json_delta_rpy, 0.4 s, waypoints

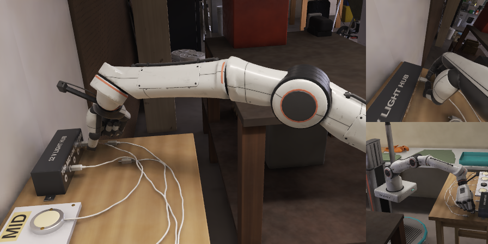R 936 -204 23, 40 10 -91, 23 -97 -1, 0, tips 19 55 154, 26 82 156, 9 64 89, -14 60 79, -31 60 72. Camera 430 604 503, 24 -87 -42, -97 -24 -6

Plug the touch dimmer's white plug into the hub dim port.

{"arm": {"position": {"x": -8.7, "y": -0.7, "z": -0.9}, "rotation": {"roll": -0.2, "pitch": 0.0, "yaw": 0.2}, "thumb": {"thumb_x": 5.7, "thumb_y": 9.9, "thumb_z": -4.3}, "index": {"index_x": 1.7, "index_y": -10.1, "index_z": -4.9}, "middle": {"middle_x": 0.0, "middle_y": 0.0, "middle_z": -0.1}, "ring": {"ring_x": -0.2, "ring_y": 0.3, "ring_z": -0.2}, "little": {"little_x": 0.5, "little_y": 0.0, "little_z": -0.2}}}
